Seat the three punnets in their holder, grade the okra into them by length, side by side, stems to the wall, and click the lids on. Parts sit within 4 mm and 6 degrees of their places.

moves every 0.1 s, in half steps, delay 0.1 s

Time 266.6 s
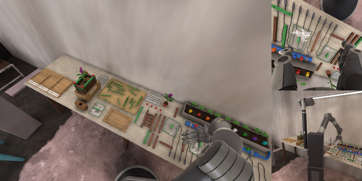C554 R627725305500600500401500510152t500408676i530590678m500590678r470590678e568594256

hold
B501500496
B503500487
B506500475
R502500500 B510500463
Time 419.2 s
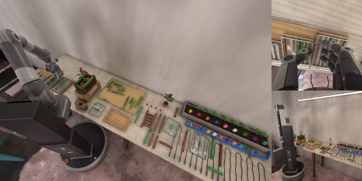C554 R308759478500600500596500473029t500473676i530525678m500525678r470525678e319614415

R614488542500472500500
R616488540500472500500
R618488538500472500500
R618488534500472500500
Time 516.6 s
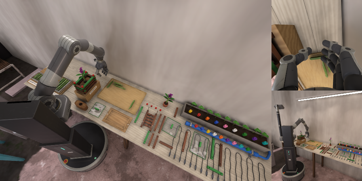C554 R431755482497600496565505576032t500472676i530526678m500526678r470526678e411620414

R608516438504476498500e560510454
R608516434502478496500e558512452
R606516436504478496500e552514454
R594518440504480498500e546518458
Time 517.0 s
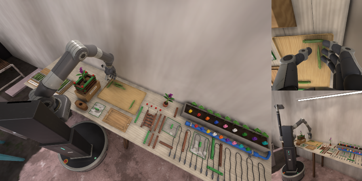C554 R453758470499600498552503585032t500472676i530526678m500526678r470526678e421622406

R578520450502484498500e540520466
R550526470502490498500
R522530486500496498500
R506520496
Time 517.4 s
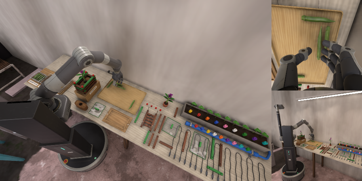C554 R470763460499600500541500591032t500472676i530526678m500526678r470526678e431627399

R500506500
hold
hold
R494520502
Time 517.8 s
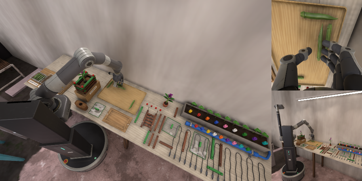C554 R471766459500600500541500591032t500472676i530526678m500526678r470526678e431628399

R492540504
R494538502500502500500
R496522498
R492508482
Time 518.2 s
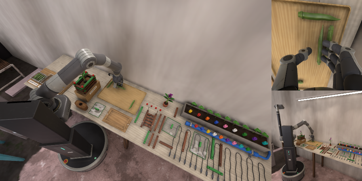C554 R470772460500600500542501591032t500472676i530526678m500526678r470526678e432632402

R486502466
R482500460
R482500466
R492496486
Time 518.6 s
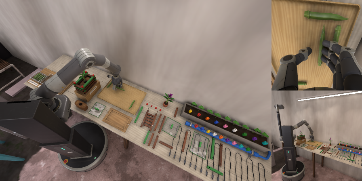C554 R467773454500600500542500591032t500472676i530526678m500526678r470526678e432629399

R504492508
R510502520
R510516522
R506522514
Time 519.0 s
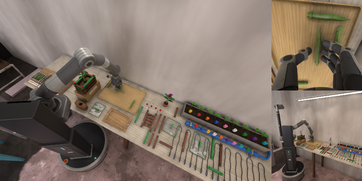C554 R467773454500600500542500591032t500472676i530526678m500526678r470526678e432630400

R502520504
R500510500
hold
hold
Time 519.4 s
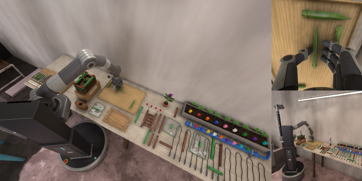C554 R468777455500600500542500591032t500472676i530526678m500526678r470526678e433632401

Rt500504500i500496500m500496500r500496500
Rt500505500m500495500
Ri500496500m500495500r500496500
Rt500505500i500495500m500495500r500496500
Rt500505500m500495500r500496500
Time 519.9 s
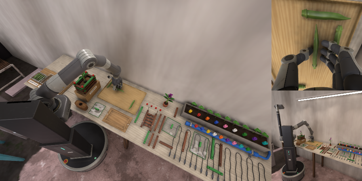C554 R468777455500600500542500591022t500476676i530522678m500521678r470522678e433632401

Rt500505500i500495500m500495500r500496500
Rt500505500i500495500m500495500r500496500
Rt500502500i500495500m500498500r500496500
Rt500499500i500500501m500500499r500496500
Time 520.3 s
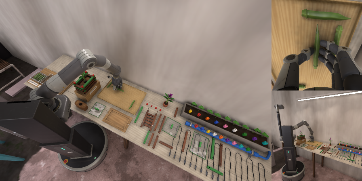C554 R468776455500600500542500591014t500480676i530517678m500517679r470518678e433632401

Rt500501500i500499500m500498500r500501500
Rt500505498i500498499m500497499r500500499
Rt500508497i500497498m500496499r500499499
Rr500497499
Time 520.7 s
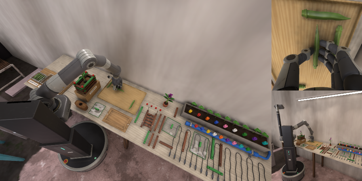C554 R468776455500600500542500591013t500480676i530516678m500517678r470517678e433632401

Rm500496499
Rt500506498
hold
hold
R500482500
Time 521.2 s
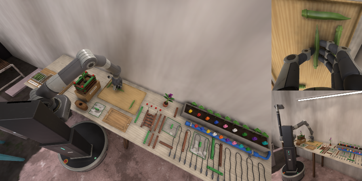C554 R468777455500600500542500591012t500481676i530516678m500516678r470517678e433632401

R498460502
R488436510500496500500
R472424524500490500500
R444440550498482500500
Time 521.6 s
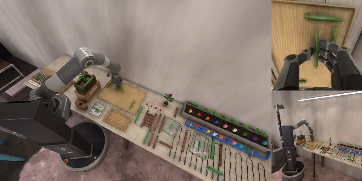C554 R467769456500600500541500591012t500481676i530516678m500516678r470517678e430627400

R416470570496474502500e468488532
R404488582496470502500e468502542
R402492580496470502500e464506548
R398492574496470502500e462506550
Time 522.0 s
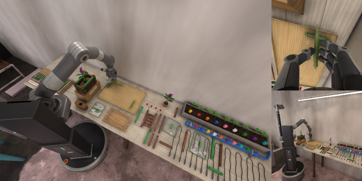C554 R448760472500600498521502598012t500481676i530516678m500516678r470517678e420623408

R396494572498468500500e460506548
R394494568498466500500e458506546
R390494562496466500500e456508546
R386494556496466500500m500495498
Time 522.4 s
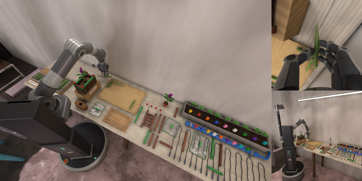C554 R427758486500600496499504600012t500481676i530516678m500516678r470517678e413624416

R384496550498464500500
R382496540498462500500
R378496530496462500500
R376498518496462498500
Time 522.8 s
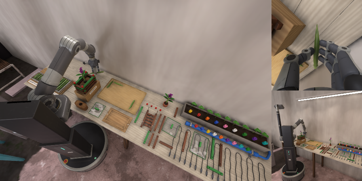C554 R398757497502600493468508594012t500481676i530516678m500516678r470517678e399625427

R374500506498462498500e446498524
R376500488498462498500e450494516
R378502474498462498500
R382504458496464498500
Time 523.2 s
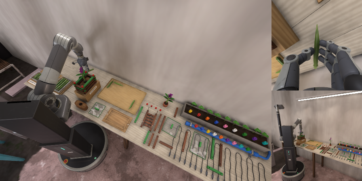C554 R374757497506599492445510583012t500481676i530516678m500516678r470517678e390625430

R386504444496466498500
R396504432498468498500
R404506420498470500500
R410508412498474500500e460478490
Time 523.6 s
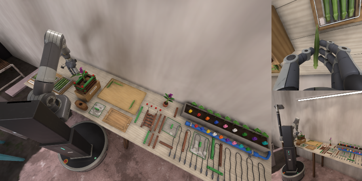C554 R349758485510599492425513565012t500481676i530516678m500516678r470517678e377620431

R416508406498476498500e458480490
R426508406498476498500
R436510408498480498500
R456520432498488500500
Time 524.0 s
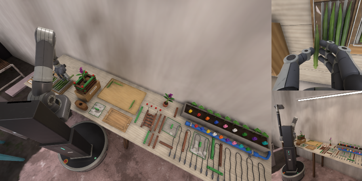C554 R330760465513599493414515549012t500481676i530516678m500516678r470517678e367615428

R476530460498492500500
R492530484
R498526496
R500516500
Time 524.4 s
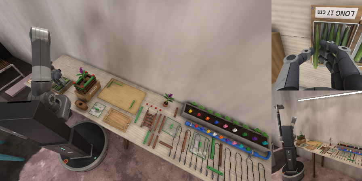C554 R324766454514599493411516542012t500481676i530516678m500516678r470517678e360616430

hold
hold
hold
R500498500
R502498500500502500500t500504499i500499500m500496498
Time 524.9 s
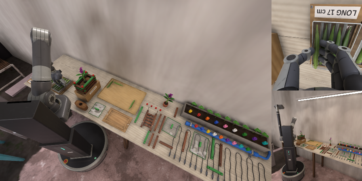C554 R324768454514599493411516543012t500481676i530516678m500516678r470517678e360617430

Rt500501500m500499500r500499500
Rt500499500i500501500m500501500r500501500
Rt500498500i500502500m500502500r500503500
Rt500497500i500504500m500503500r500504500
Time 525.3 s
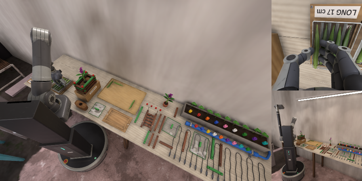C554 R324768454514599493411516543014t500480676i530517678m500517678r470517678e360617430

Rt500496500i500505500m500506500r500505500
Rm500505500
Ri500503500
hold
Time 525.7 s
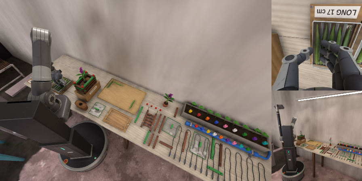C554 R324768454514599493411516543024t500476676i530522678m500523678r470522678e360617430

Rt500499500
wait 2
R500482500
R498464500502500502500t500496500i500504500m500504500r500504500
R488454494506500512500
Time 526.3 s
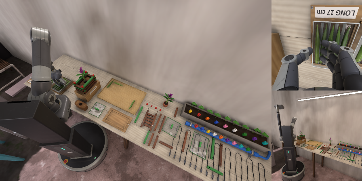C554 R324765454514599493411515543025t500475676i530523678m500523678r470523678e361616429

R476454486510500524500m500503500e542458458
R466472482516500532500e550466462
R460492478520500538500e536476470
R460502480518500538500e512478476
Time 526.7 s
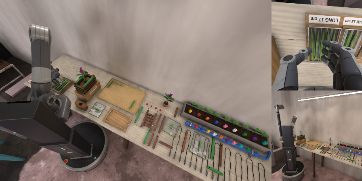C554 R318757451495600503410494544032t500472676i530527678m500527678r470526678e368608421

R472506486512500526500
R484512490506500516500
R488514492506500514500
R488514492506500512500
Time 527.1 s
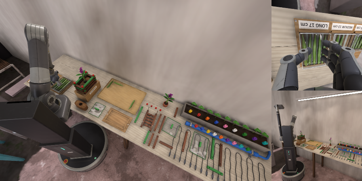C554 R312759449477597511413475542032t500471676i530527678m500527678r470526678e367604417

R486514488504500512500
R488514492504500512500
R494518500504500508500
R496526500
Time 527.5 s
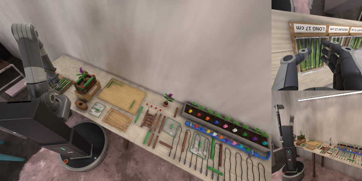C554 R309762447468594515416465541032t500471676i530527678m500527678r470526678e353603416

R498530500502500500500
R500528500
R502516504
R506504506
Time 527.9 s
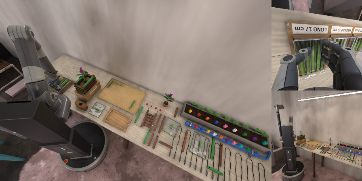C554 R308768447468593515416464541032t500472676i530527678m500527678r470526678e343607418

R504494506
R502488502t500499500
R500486500
R500486500
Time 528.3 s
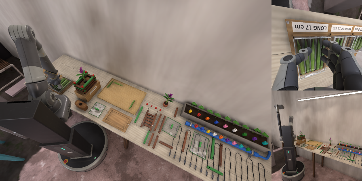C554 R309767448468593516416464541032t500471676i530527678m500527678r470526678e345607418

hold
hold
R500500500
hold
R500498500t500502500i500498500m500498500r500498500
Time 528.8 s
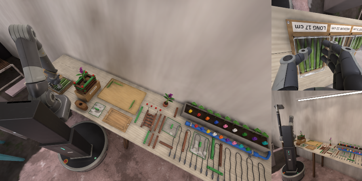C554 R309765448468593516416464541032t500471676i530527678m500527678r470526678e347605417

R502484500t500503499i500499500m500498499r500499500e512490490
R504470504t500502500i500498500m500498500r500498500e536480484
R510474512t500503500i500499500m500498500r500499500e550488492
R518486522t500501500m500499500e556500504
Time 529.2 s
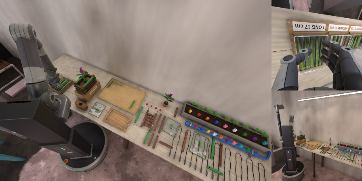C554 R310761449468593516416464541028t500473676i530525678m500525678r470525678e353602415

R520492528e552504508
R520492530t500499500e514500500
R520492526e478494492
R524490532e466492488
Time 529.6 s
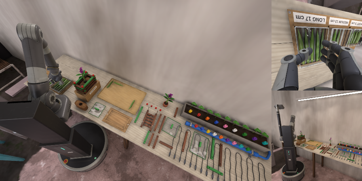C554 R315759456468593516416464541027t500474676i530525678m500524678r470525678e357602415

R546482556498500498500e466494490
R568476576498500496500e474498496
R580474584498500496500e482504504
R584476584498502496500e490512512
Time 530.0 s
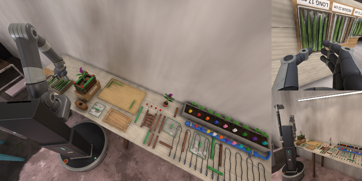C554 R328754471469594515415466541028t500473676i530525678m500524678r470525678e351602414

R588474582498502496500
R596474576498500496500
R600476570500500496500
R604480562500502496500
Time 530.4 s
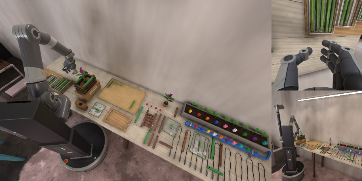C554 R349748488472595513415469542028t500473676i530525678m500524678r470525678e354606419

R608482552498502494500
R614484542498500494500
R618484532498500494500e546518520
R620488518498502494500
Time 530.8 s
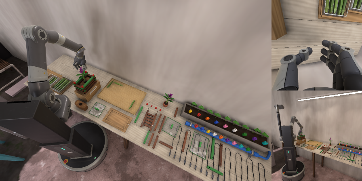C554 R370745497475596512414473542028t500473676i530525678m500524678r470525678e358609423

R622492504498502494500
R620496492498500494500
R620498478498500494500
R618502466498500494500
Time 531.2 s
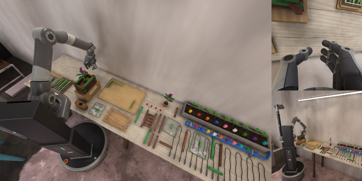C554 R401744497480598510413478543028t500473676i530525678m500524678r470525678e371614427

R616504456498502494500e550506494
R610508448498502494500e550506492
R606510438498500494500e546504492
R602512432496500494500e544504490
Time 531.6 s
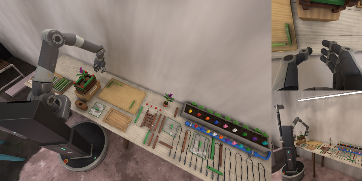C554 R423745487483598508412481544028t500473676i530525678m500524678r470525678e380615426

R598512426496502494500
R594514424498502494500
R590514420498500494500
R588516414496500494500
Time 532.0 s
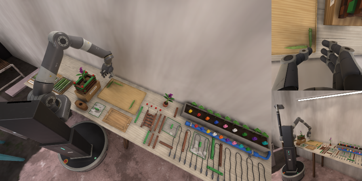C554 R445748471488599507412486545028t500473676i530525678m500524678r470525678e390616424

R586518414496500494500
R586518412498502494500e550508480
R584516412498502494500e552510476
R584516412498500496500
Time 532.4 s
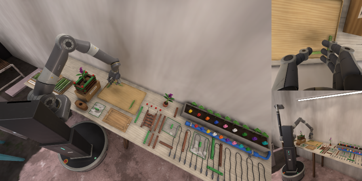C554 R467752449492600504412491546028t500473676i530525678m500524678r470525678e403619419

R584518414498500494500
R584518412496500494500
R584516412496500494500
R584518412498502494500e556524470
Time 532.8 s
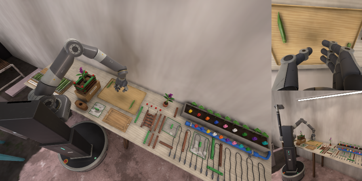C554 R484756432495600502411494546028t500473676i530525678m500524678r470525678e412622416

R584518412498502494500e558526466
R582518412498500494500e556530466
R574520422498500494500e550532470
R560524436e542534476
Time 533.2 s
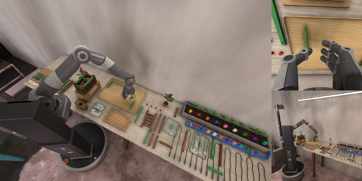C554 R503760413498600501411498546028t500473676i530525678m500524678r470524678e425629409

R536528462e528530486
R514530486498500498500e516522496
R504518498
hold
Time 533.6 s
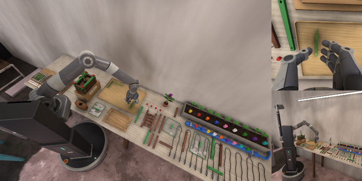C554 R510766406499600500411499546028t500473676i530525678m500524678r470524678e432636405

hold
hold
R498500502
hold
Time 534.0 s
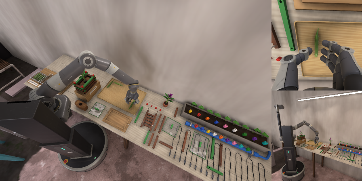C554 R510766406500600500411500546028t500473676i530525678m500524678r470524678e432636405

hold
R498500500
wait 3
R500512500
R500526498500498500500
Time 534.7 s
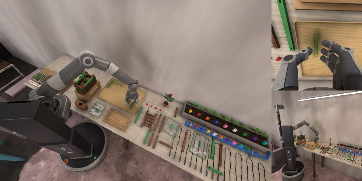C554 R510766406500600500411500546028t500473676i530525678m500524678r470524678e433637405

R500538498
R500540498
R498532500
R498522500
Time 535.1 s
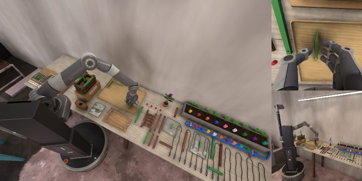C554 R510774406500600500411500546028t500473676i530525678m500524678r470524678e435641406

R500510500
hold
R500500500
Rt500505500i500495500m500495500r500496500
hold
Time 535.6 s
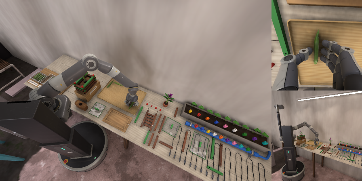C554 R510777406500600500411500546027t500473676i530525678m500524678r470524678e435643406

Rm500495500r500496500
Rt500505500i500495500m500495500r500496500
Rt500505500m500495500r500496500
Ri500495500m500495500r500496500
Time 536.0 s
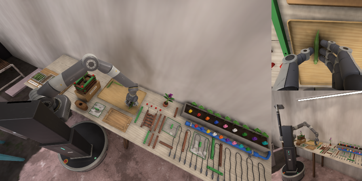C554 R510777406500600500411500546015t500479676i530518678m500517678r470519678e435643406

Rt500499500i500495500m500499500r500496500
Rt500499500i500495500r500496500
Ri500500499m500501500r500499500
Rt500504499i500500499m500498500
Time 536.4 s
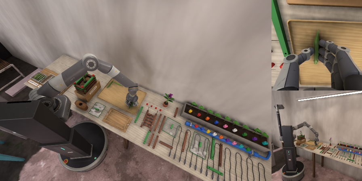C554 R510777406500600500411500546014t500479676i530514678m500516678r470516678e435643406

Rt500508498i500499499m500496499r500499499
hold
Rt500506498i500497500r500498499
Ri500497499r500497499
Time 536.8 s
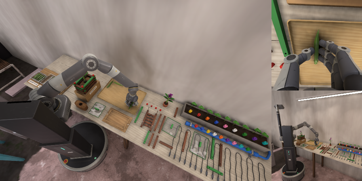C554 R510777406500600500411500546011t500481676i530515678m500516678r470516678e435643406

Rm500496498
hold
hold
hold
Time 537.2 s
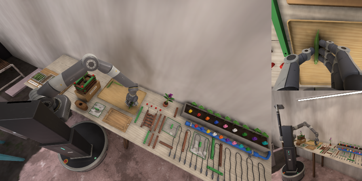C554 R510777406500600500411500546011t500481676i530515678m500515678r470516678e435643406

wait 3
R500482500
R500458502
R492432512
R476418526e460440504
